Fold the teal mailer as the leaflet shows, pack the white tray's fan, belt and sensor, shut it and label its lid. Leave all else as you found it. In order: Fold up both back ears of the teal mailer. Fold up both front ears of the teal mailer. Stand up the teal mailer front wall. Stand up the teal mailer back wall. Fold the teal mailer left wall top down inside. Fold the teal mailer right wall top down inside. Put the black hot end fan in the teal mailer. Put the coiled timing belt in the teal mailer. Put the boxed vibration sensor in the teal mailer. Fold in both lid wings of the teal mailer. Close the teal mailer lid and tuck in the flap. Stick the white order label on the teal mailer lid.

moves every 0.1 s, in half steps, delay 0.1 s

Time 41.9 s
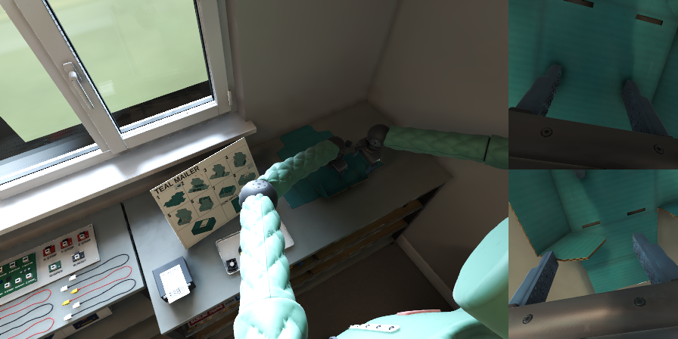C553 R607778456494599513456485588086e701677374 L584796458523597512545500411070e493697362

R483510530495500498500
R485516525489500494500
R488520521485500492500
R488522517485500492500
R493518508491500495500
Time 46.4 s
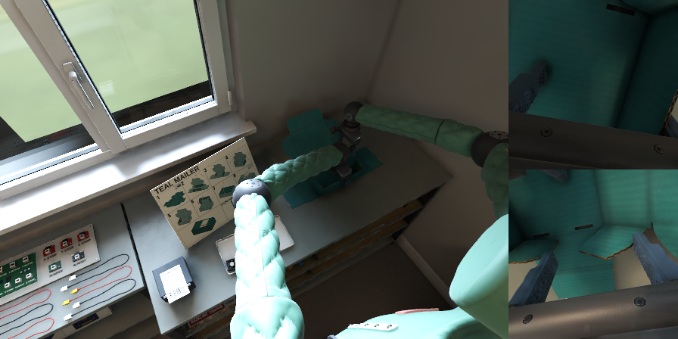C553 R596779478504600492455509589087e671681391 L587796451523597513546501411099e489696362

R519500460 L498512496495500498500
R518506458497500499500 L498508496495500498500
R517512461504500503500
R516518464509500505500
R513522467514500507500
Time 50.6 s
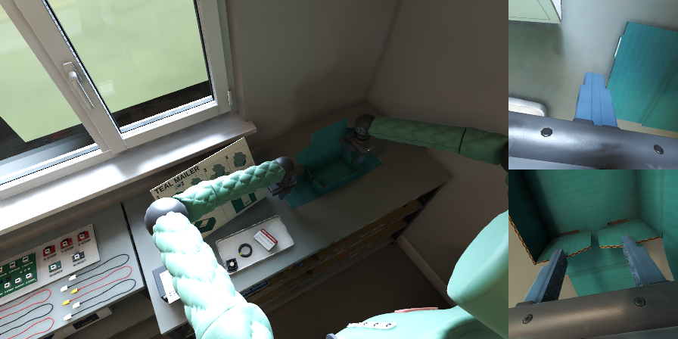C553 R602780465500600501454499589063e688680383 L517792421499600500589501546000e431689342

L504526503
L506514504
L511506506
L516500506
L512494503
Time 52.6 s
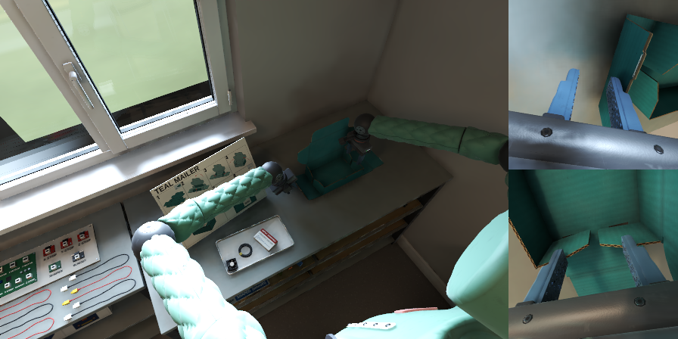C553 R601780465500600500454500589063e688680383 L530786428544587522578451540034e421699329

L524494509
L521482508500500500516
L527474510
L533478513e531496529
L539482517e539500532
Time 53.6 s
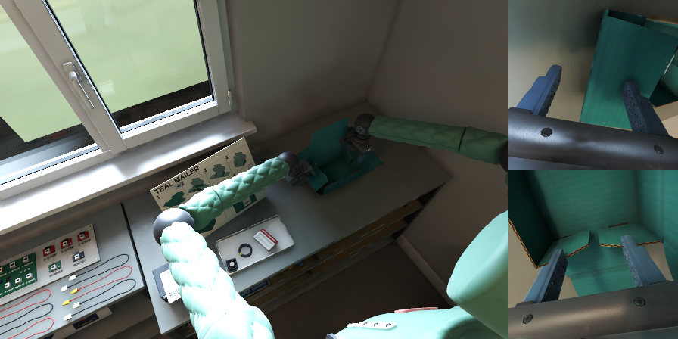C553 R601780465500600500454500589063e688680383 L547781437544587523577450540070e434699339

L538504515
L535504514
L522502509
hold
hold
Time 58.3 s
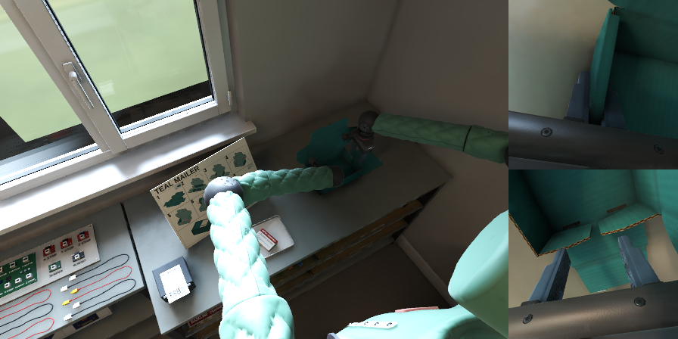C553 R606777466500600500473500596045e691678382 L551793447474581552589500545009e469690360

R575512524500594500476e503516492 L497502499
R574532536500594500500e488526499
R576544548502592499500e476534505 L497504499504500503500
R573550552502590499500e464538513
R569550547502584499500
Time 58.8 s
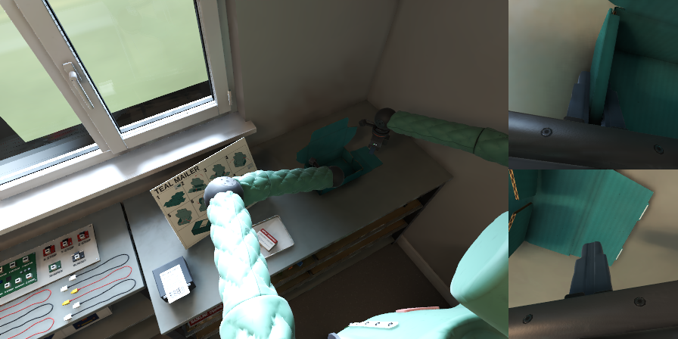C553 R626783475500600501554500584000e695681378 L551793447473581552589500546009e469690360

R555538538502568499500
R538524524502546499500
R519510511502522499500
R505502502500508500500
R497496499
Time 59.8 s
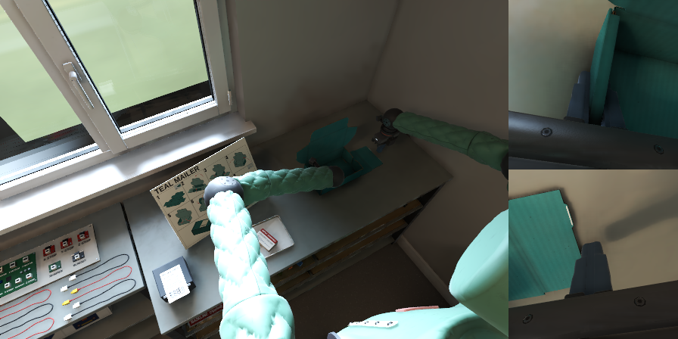C553 R639792485500600500589499545000e691686379 L551793447473581552589500545009e469690360

R491528500
R491512495501498497500
R487502491
R482500491
R485494492499500503500 L497504499
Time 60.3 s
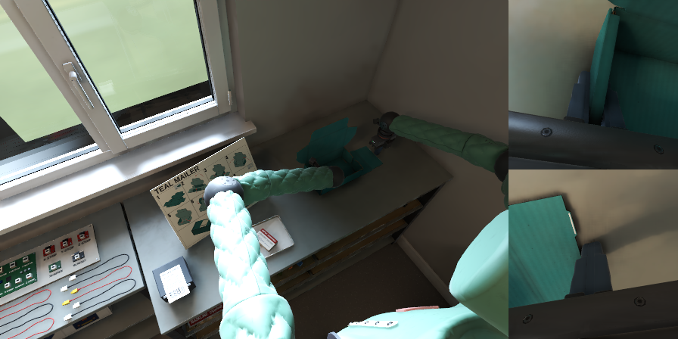C553 R637797485502600501589498546000e688689380 L551793447473581552589500545009e469690360

R490488494
R494480496497500508500
R491476495494500511500e484502508
R490474494491500519500
R489470492488500526500
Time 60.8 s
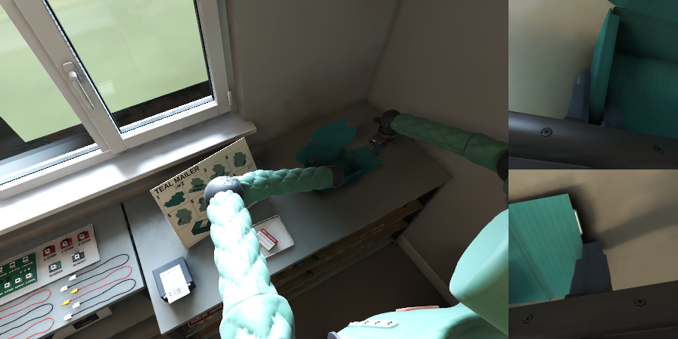C553 R635794484496600498589505546000e689688379 L551793447473581552589501546009e468690360

R487470491485500529500
R482468491485500529500
R479470488486500531500
R477474484484498532500
R474480483485498529500
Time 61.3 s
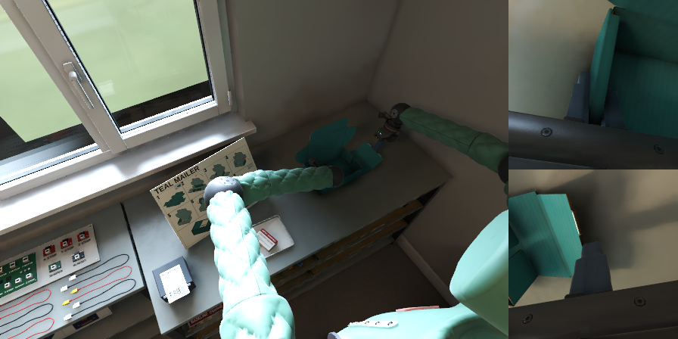C553 R632787483471595486584532543000e690689378 L551793447473581552589501546009e468690360

R467484482487500524515
R470494483491500518500
R472500482494500511535
R473504484e470514512
R473504484499500503521e471510514
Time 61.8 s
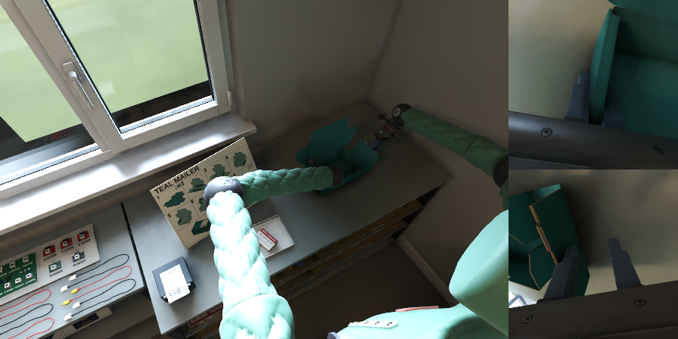C553 R626786479457587478578549540034e688694377 L551793447473581552589501546009e468690360

R473494484
R476482487500500500516
R474474486
R467474482
R461478478
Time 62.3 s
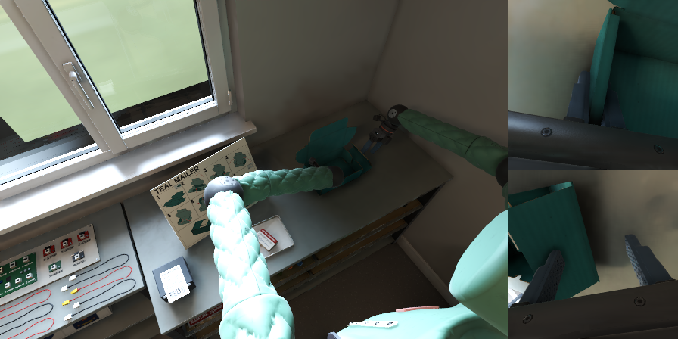C553 R619783476456587477577550540070e690693377 L551793447473581552589501546009e468690360

R455484475
R452490474
R453498476
R456502477e475510512
R458502478
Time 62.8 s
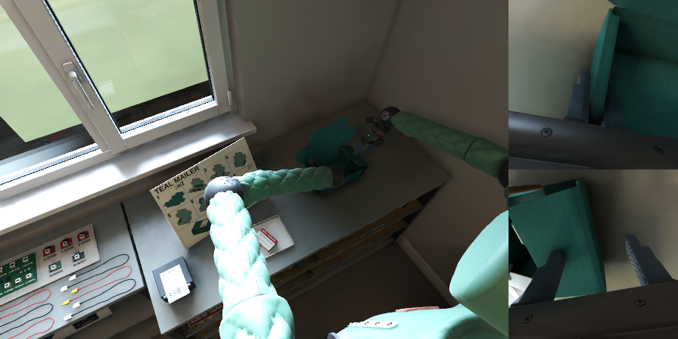C553 R609781470456587477577550540070e691693376 L551793447473581552589501545009e469690360

R461502478
R464504479
R475502485
R492498493
hold
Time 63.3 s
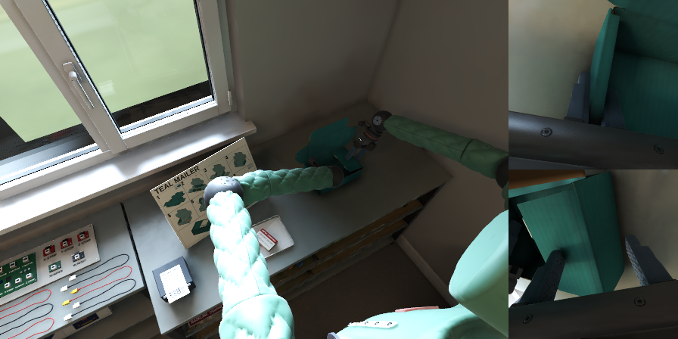C553 R600782466456587477577550540070e690694376 L551793447473581552589501545009e469690360

hold
hold
R488494497513506500492
R477492498528512498480
R479498499533512491500
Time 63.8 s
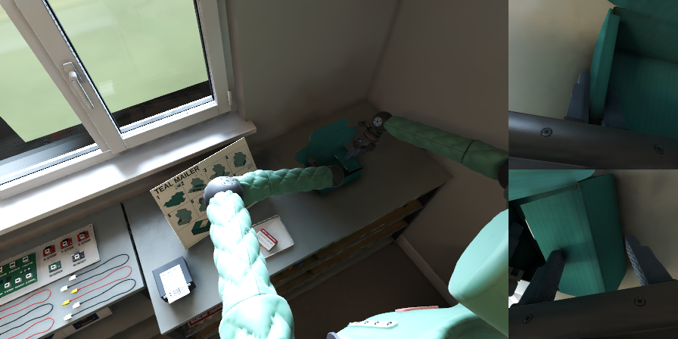C553 R599782466455588484578548540061e691693375 L551793447473581552589501545009e469690360

R487506501534510484489
R494512507532506478500e495488509
R496516506531504472493
R499518507530504470500
R498520505529502473500
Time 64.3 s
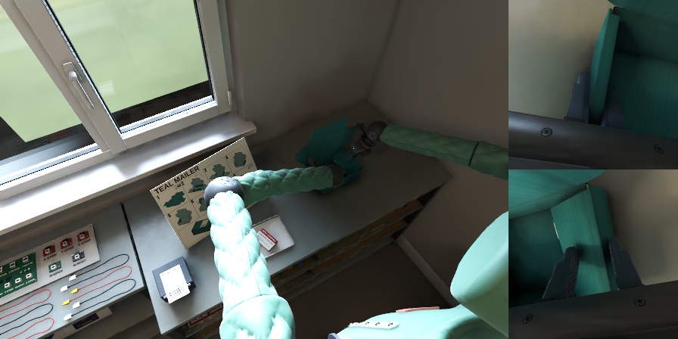C553 R597784467471595513587520545035e696689374 L550793447473581551589501546009e469690360

R497526508534502482500
R495528509537502494500
R496530511538502506500
R496524511537500513491
R501512511530500512500
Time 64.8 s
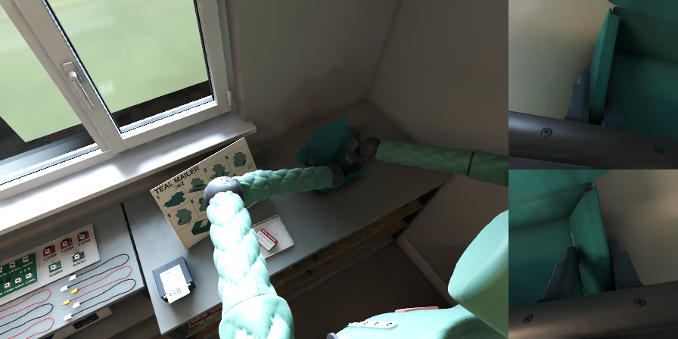C553 R596791470478588542589500546035e697692372 L551793447473581552589501546009e469690360

R504500509522500509482
R506494508511500506500
R507496506507500501490e493504503
R507494506
R509492505
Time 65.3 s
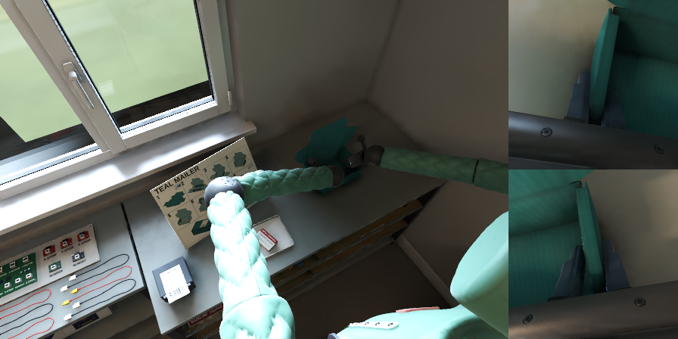C553 R597792472471580553589501547021e701696367 L551793447473581552589501546009e469690360

R508494503501502497494
hold
hold
R504496503501500497492
R504496503501500497492
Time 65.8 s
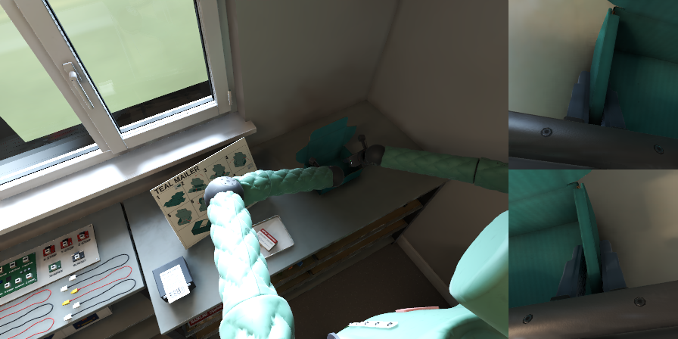C553 R598791472472580553589501546014e701695367 L551793447473581552589500546009e469690360

R500498500502500499494
R499498498502502499495
hold
R499500498
R499506498
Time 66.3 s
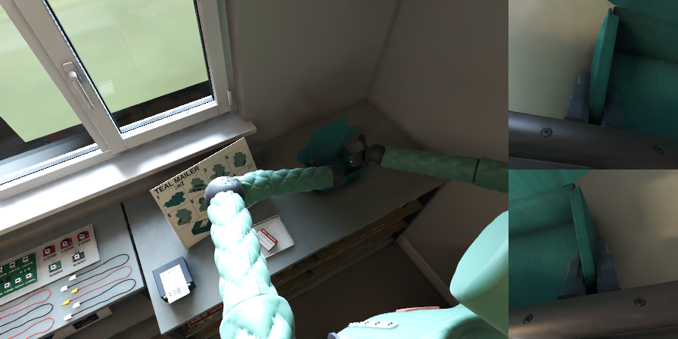C553 R598791473472580553589500546009e701695367 L551793447473581552589500546009e469690360

R499512498502500499508
R499520498
R499524498
R498526496
R499524498
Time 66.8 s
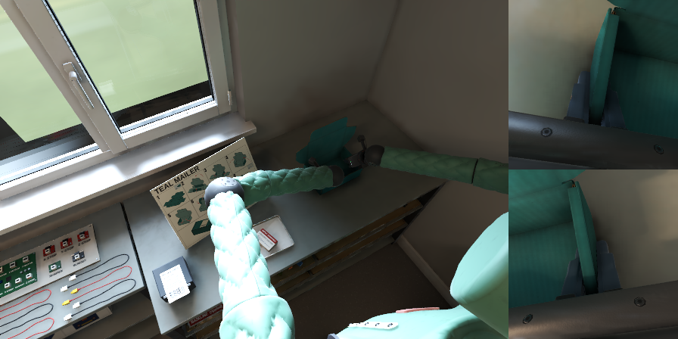C553 R598793473473580553589500547010e700696367 L551793447473582551589500546009e469691360

hold
hold
hold
hold
hold
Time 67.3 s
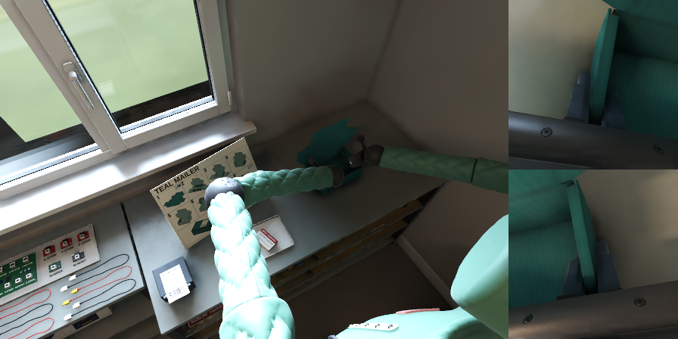C553 R598793472473581552589500546010e700696368 L551793447473581551589500546009e469691360

R499498498500500500500
hold
hold
hold
R498494496500500500500
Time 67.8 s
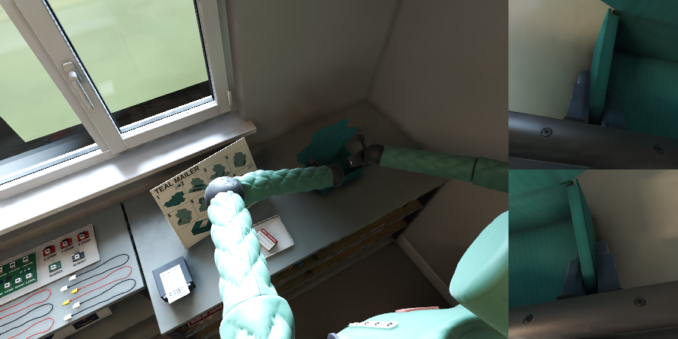C553 R598793472473582551588500547010e700695368 L551793447473581551589501546009e469691360

hold
hold
hold
hold
R497508499505502502512 L499510503505502502513
R498520501508502503500 L498516505504502503500
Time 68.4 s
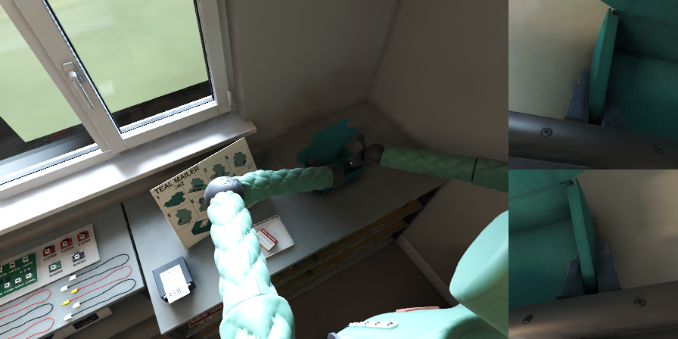C553 R598793472473582550588500547010e700695368 L551793447472581552589500546009e469690360

R502522499507502497500 L495518504501502506500
R504518498506500490500 L494516501495500509500
R506498493491502486500 L496494497482500500500
R507470488473502484500 L502466490469500486500
R507432481453504480500 L508424483451498472500e473470504
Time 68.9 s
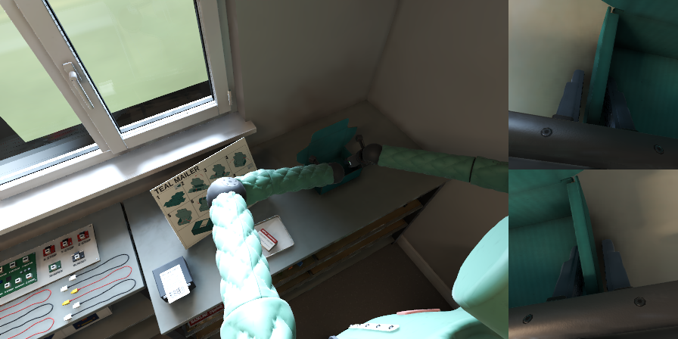C553 R599794472480586548588495546022e698696369 L550793447473586543589505545022e471691360

R509400472442500474519 L510398469441498464534e468468502
R510388473440490475500 L496398449444510465500e455478493
R517396485449476482500 L470428428458522471500e434494478
R521414508471454496500 L437458408479538483500e404496461
R529432528492434511500 L414486392496550491500e381496445
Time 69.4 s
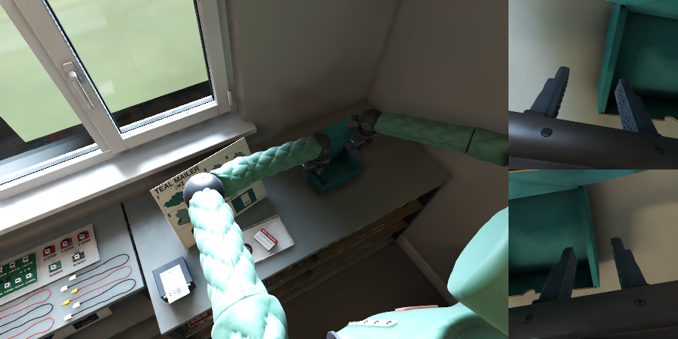C553 R603771469495600505583501556041e693680380 L548773436499600504593499536056e456683358

R531444538502426519500 L400502381505558496500e375492435
R525446539508426521500 L399502379506558495500e375486426
R517450536508428521500 L400502381506558495500
R512452534507428519500 L398504382507558497500
R505454533507426519500 L396504381507558497500e392482407
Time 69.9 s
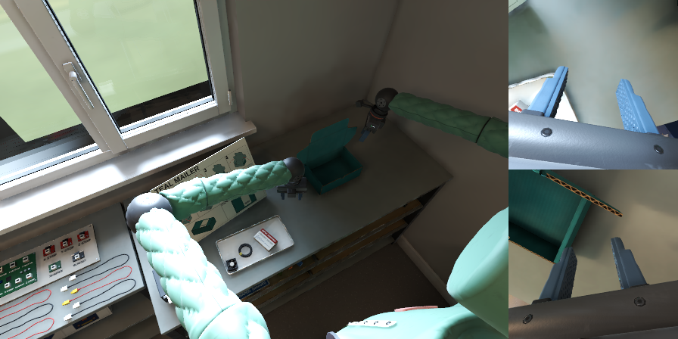C553 R609757479478597498531509595041e696675379 L523773406506600508599495486056e422679339

R499456531508428521500 L399502384507556497500e400474405
R499456531508428521500 L398502382507558497500e406474398
R496458529508430521500 L400502381507558497500e408474389
R495464522508442516500 L401502383505556497500e418474386
R497474517505458511500 L397504380505556497500e420468376
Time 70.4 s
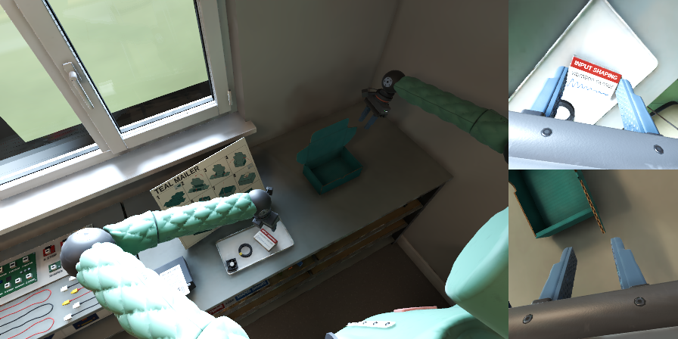C553 R609747487465592485467503594041e689676383 L498774376514599510579496439056e394672311

R499484507503478505500 L398504382506556495500e433466377
L398504382506558495500e436462369
L406506389507554497500e450470375
L413512399507550497500e462474385
L443526434504532498500
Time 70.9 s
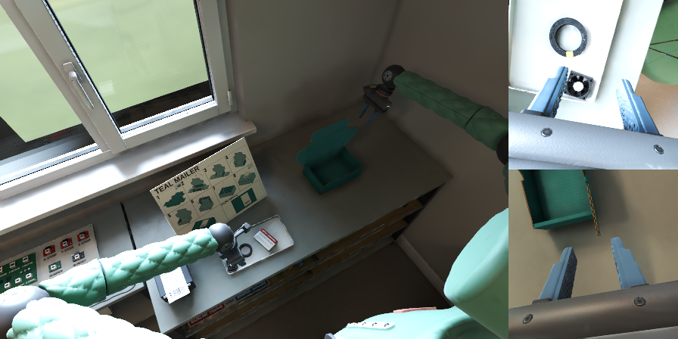C553 R608744489464591482454500589041e685675386 L474776349521597508544498410056e376663274

L470538465502518499500
L493530490
hold
L502498499
hold
